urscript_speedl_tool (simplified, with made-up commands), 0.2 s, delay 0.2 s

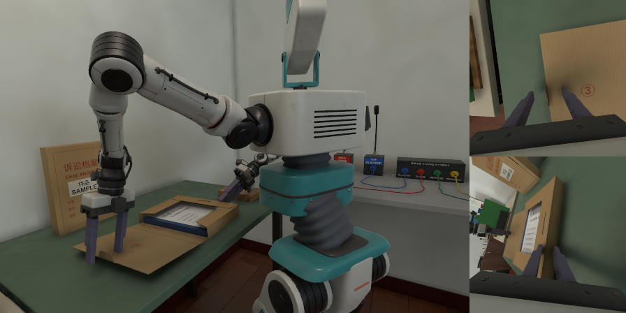R -61 364 1040, -68 56 -48, 28 80 54, 29. L -362 359 646, -16 98 -10, 45 16 88, 72. Base. Camera 407, -1 17 99, 100 3 0

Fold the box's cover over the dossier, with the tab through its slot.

right: speedl(in_tool([0.000, 0.000, 0.000, 0.00, 0.00, 0.00]), a=5)
right: rq_move(199)
left: speedl(in_tool([0.059, 0.038, 0.047, -0.46, 0.30, -0.10]), a=5)
left: rq_move(112)
set_base([0.000, 0.000, 0.00])
